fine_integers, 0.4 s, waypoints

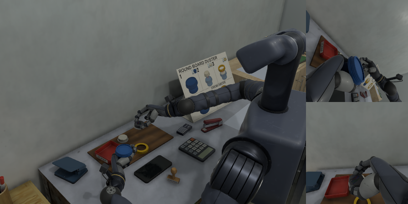R 590 -160 912, 43 64 -64, 88 -45 15, 33, tips 16 24 124, 23 67 125, 6 75 125, -10 42 56, -22 41 51. L 505 17 922, -29 -94 21, -93 32 16, 0, tips 17 -46 120, 24 -56 122, 6 -45 120, -10 -44 55, -22 -42 51. Camera -23 788 1678, 43 -75 -50, -86 -51 1
58992,-15971,91164,-21570,-14235,-11174,3262,1613,2364,12410,2347,6727,12469,558,7524,12521,-1002,4208,5623,-2163,4149,5125,50494,1668,92155,9357,-10756,9282,0,1662,-4576,12040,2371,-5605,12230,647,-4515,12014,-999,-4363,5548,-2233,-4248,5057

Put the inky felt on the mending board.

62447,-25175,85441,-22980,-12643,-11681,1816,1693,4223,11895,2278,6167,12329,552,6242,12176,-1059,4256,5566,-2128,4149,5123,50478,1688,92202,9359,-10767,9281,0,851,-5742,11594,2241,-5054,12070,506,-3967,11662,-1021,-4304,5523,-2133,-4148,5057
